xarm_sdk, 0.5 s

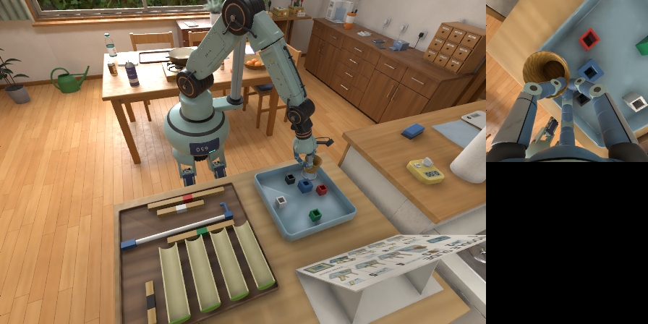R 404 342 102, 16 27 -95, 33 -92 -21, 0, tips 0 -9 146, 5 4 146, -6 4 146. Base. Camera 938 -187 773, -65 29 -70, 37 93 5
arm.set_servo_cartesian([404.4, 342.1, 102.2, -167.4, -13.7, 16.4])
arm.set_gripper_position(0)
arm.move_thumb(0.0, -9.5, 146.4)
arm.move_index(5.4, 4.4, 146.1)
arm.move_middle(-5.7, 4.0, 146.0)
base.move(0.0, 0.0, 0.0)

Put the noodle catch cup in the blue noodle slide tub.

arm.set_servo_cartesian([403.2, 344.0, 95.5, -167.4, -13.6, 16.4])
arm.set_gripper_position(12)
arm.move_thumb(0.0, 3.9, 139.1)
arm.move_index(-9.9, -5.4, 135.2)
arm.move_middle(9.3, -6.0, 135.4)
base.move(-0.1, 0.2, 0.0)
